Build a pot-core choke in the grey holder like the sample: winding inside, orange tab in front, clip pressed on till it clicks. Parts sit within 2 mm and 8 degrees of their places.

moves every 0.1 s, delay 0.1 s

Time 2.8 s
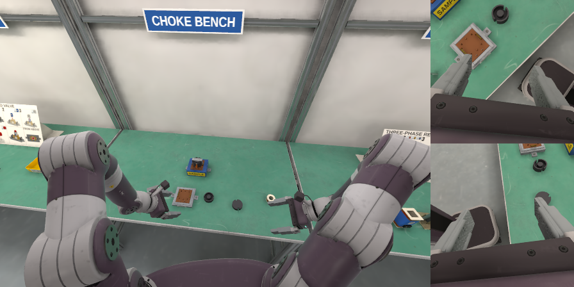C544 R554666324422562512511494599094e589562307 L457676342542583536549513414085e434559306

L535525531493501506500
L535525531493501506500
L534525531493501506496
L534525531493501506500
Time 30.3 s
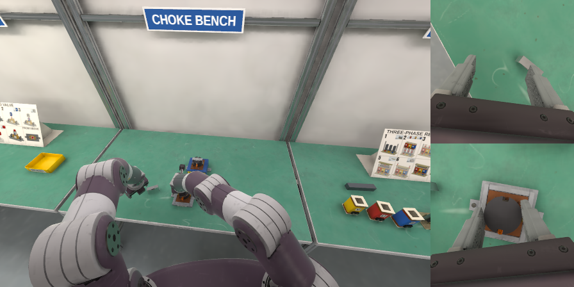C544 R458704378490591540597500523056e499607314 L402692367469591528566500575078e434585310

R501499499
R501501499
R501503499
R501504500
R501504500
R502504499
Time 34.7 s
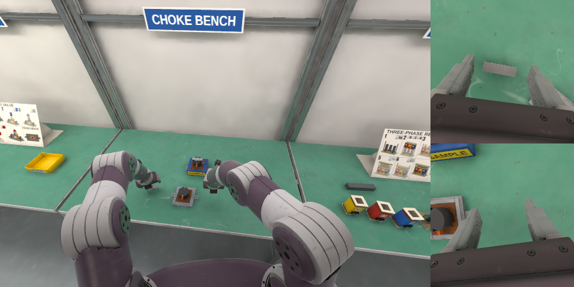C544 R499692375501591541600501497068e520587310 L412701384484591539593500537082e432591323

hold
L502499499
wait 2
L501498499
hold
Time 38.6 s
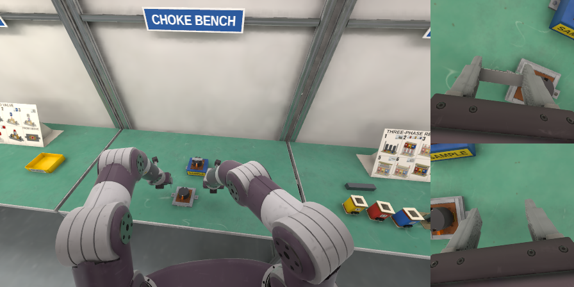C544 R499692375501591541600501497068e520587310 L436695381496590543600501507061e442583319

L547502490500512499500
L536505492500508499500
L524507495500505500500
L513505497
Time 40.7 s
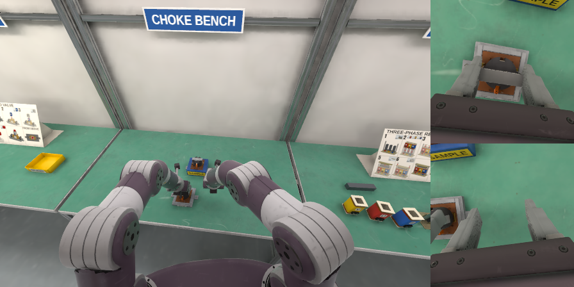C544 R499692375501591541600501497068e520587310 L457703377505590542599500488061e453591316

L501505499
L500504499
hold
hold
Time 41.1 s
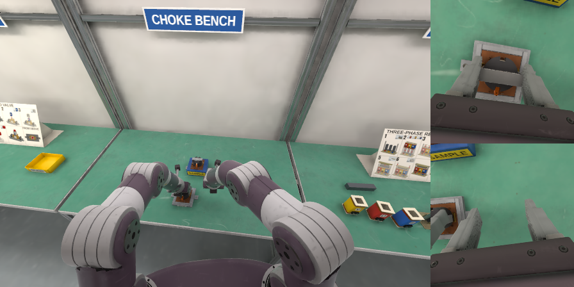C544 R499692375501591541600501497068e520587310 L457706377505591542599500488061e453593316

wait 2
L501500499
hold
L501501499
L501502499
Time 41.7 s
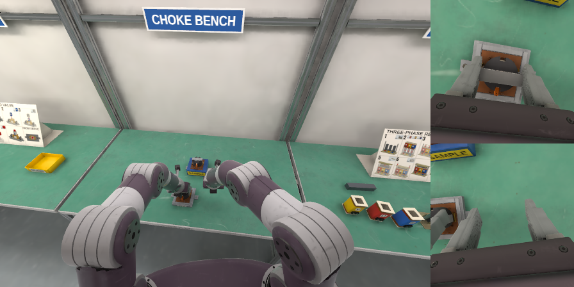C544 R499692375501591541600501497068e520587310 L457706377505591542599500488061e453594316

L500503499
L500503499
hold
hold
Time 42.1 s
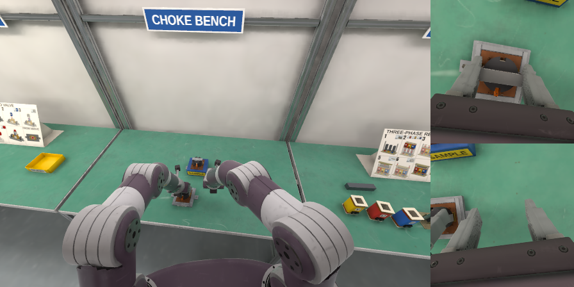C544 R499692375501591542600501497068e520587310 L457706378505590542599500488061e453594317

L501500499
L501498499500500500500
L500497499
hold
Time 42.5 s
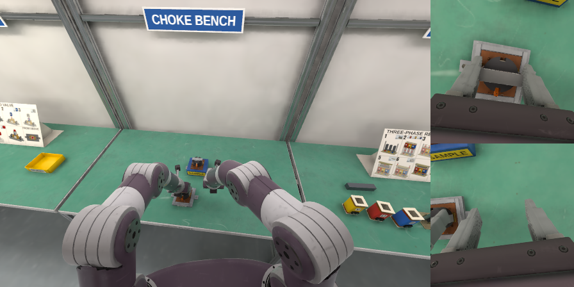C544 R499692375501591541600501497068e520587310 L458706377505591542599500488061e453594317

L500499499
L500502499
L500503499
L500503499
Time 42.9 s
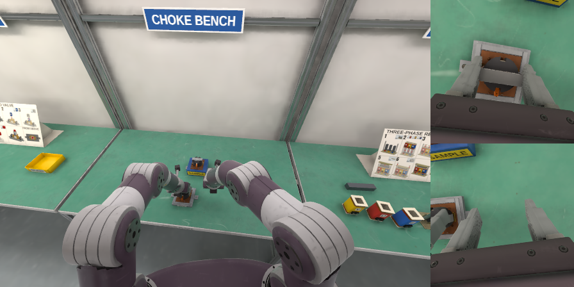C544 R499692375501591541600501497068e520587310 L457706377506590542599500488061e453594317

hold
hold
L501500499
L501498499500500500500
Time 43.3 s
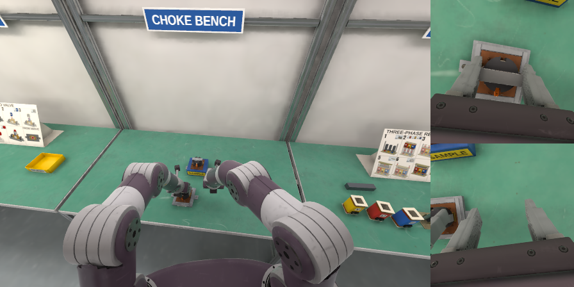C544 R499692375501591541600501497068e520587310 L457706378506590542599499488061e453594317

L500497499
hold
L500499499
L500502499
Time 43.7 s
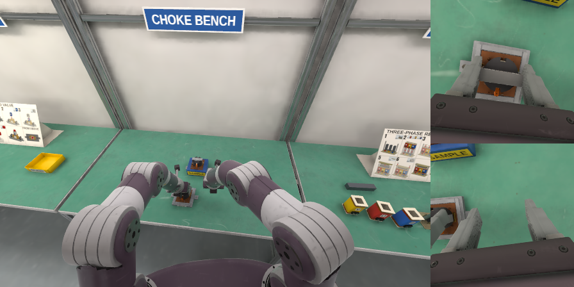C544 R499692375501591541600501497068e520587310 L457706377506590542599499488061e453594317

L500503499
L500502499
hold
hold
L501500499
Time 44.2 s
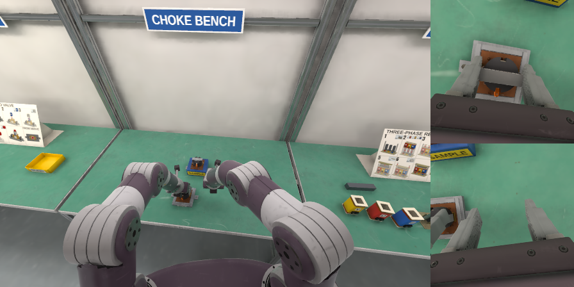C544 R499692375501591542600501497068e519587310 L457706378507590542599498488061e452594318

L501498499500500500500
L500497499
hold
L500500499
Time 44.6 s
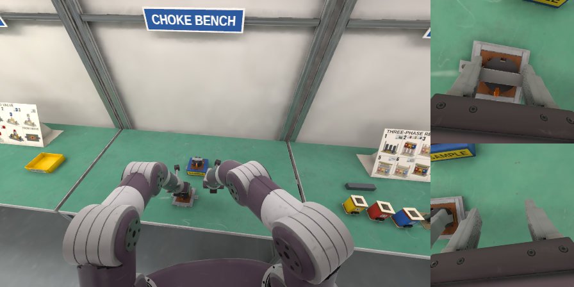C544 R499692375501591541600501497068e520587310 L457706377507590542599498488061e452594317

L500502499
L500502499
L500502499
hold
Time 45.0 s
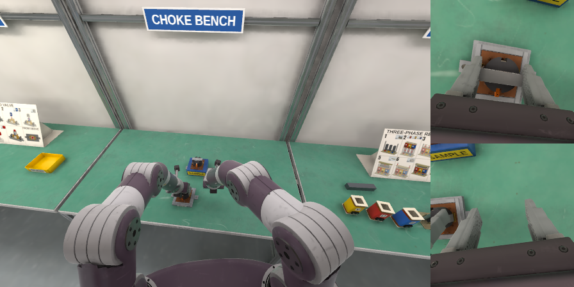C544 R499692375501591541600501497068e520587310 L457707377507590542599498488061e452594317

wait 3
L501499499
L501500499
L501503499
L501505499
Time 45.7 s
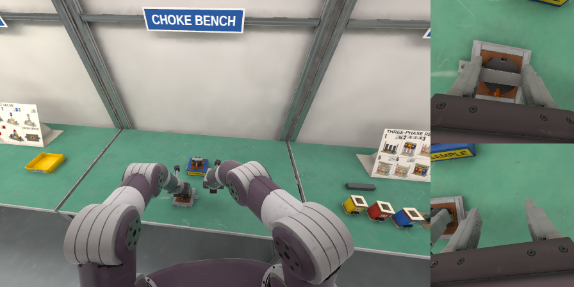C544 R499692375501591541600501497068e520587310 L457707377506590542599499488061e452595317

L500506498
L500508498
L500510498
hold
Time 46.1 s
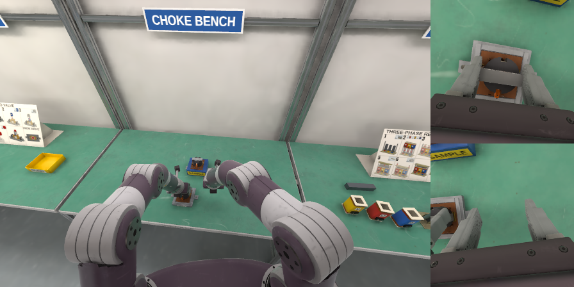C544 R499692376501591542600501497068e519587311 L457708378506590543599499488061e452596318

hold
L501505498
L501502499500500500500
L501500499
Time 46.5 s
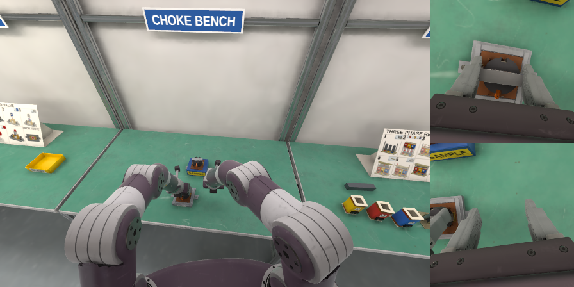C544 R499692376501591541600501497068e519587310 L457708378506590543599499488061e452596318

L501498499
hold
hold
hold
L500499499
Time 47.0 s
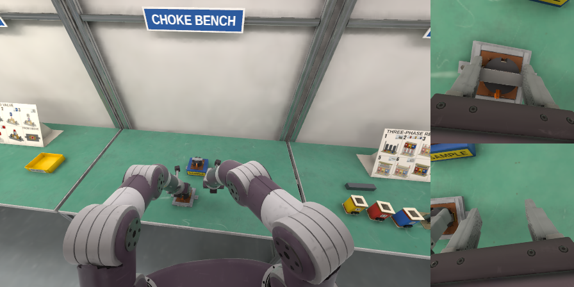C544 R499692375501591541600501497068e520587310 L457708377506590543599499488061e453596316

L501500499500500500516
hold
hold
hold
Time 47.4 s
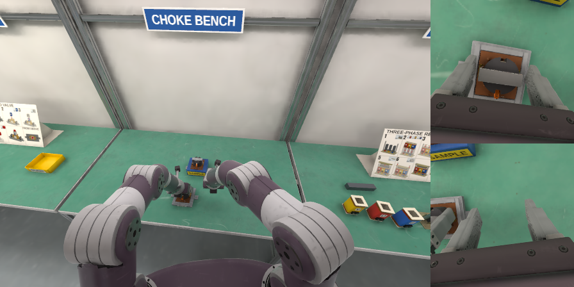C544 R499692375501591541600501497068e520587310 L458708378506590543599499488077e453596317

L500497498
L500485498
L500472498
L499464497500498500500
L496462494500496500500
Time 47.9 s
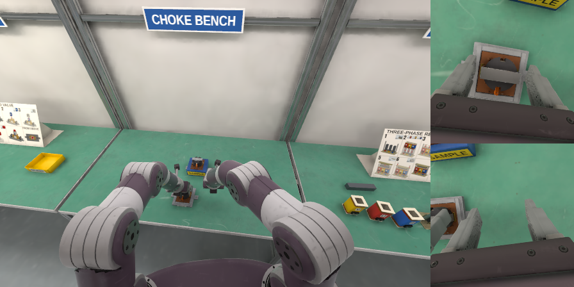C544 R499692375501591541600501497068e520587310 L457703377506590543599499488077e453591316

L488463483500495500500
L479466472499494500500
L474478463499493500500
L473492462499494500500
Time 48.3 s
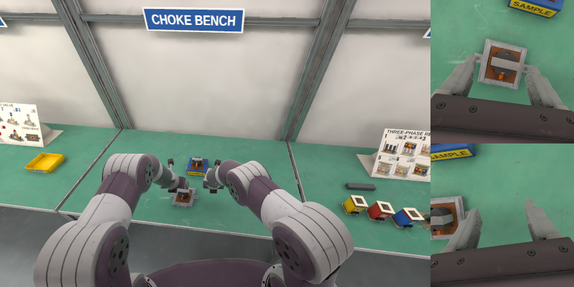C544 R499692375501591541600501497068e519587310 L452687371503590544600499495077e450576309

L477500467499496500500
L483501475499497501500
L491500485
hold
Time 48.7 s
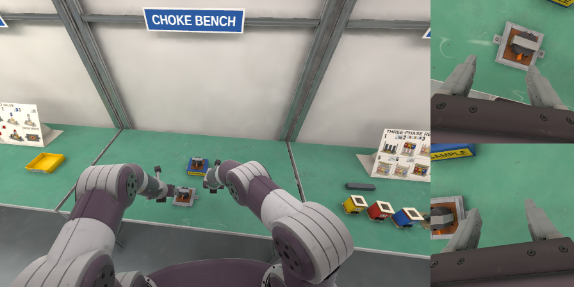C544 R499692375501591541600501497068e520587310 L443685359500590543600499502077e447574298

L500500498500500500500
hold
hold
hold
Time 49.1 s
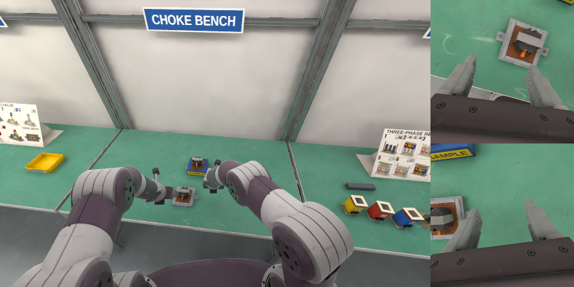C544 R499692375501591541600501497068e520587310 L442686357500590543600499502077e446574296

hold
hold
L500498500
hold
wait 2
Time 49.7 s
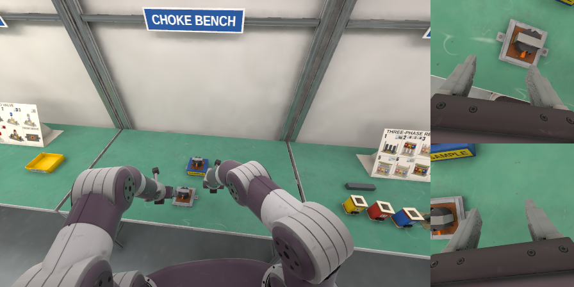C544 R499692375501591541600501497068e520587310 L442685358500590543600499502077e446573297

hold
hold
hold
hold
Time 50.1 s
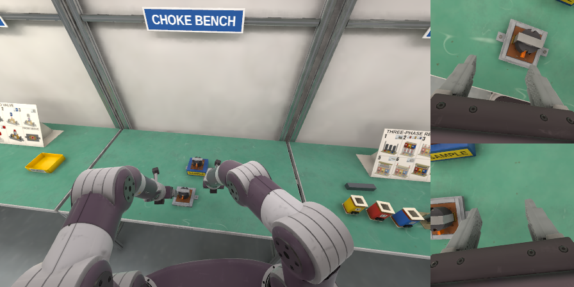C544 R499692375501591541600501497068e520587310 L442685358500590543600499502077e446573297

hold
hold
hold
hold
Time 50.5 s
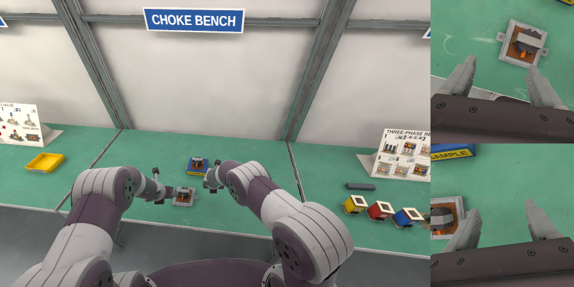C544 R499692375501591541600501497068e520587310 L442685358500590543600499502077e446573297

done
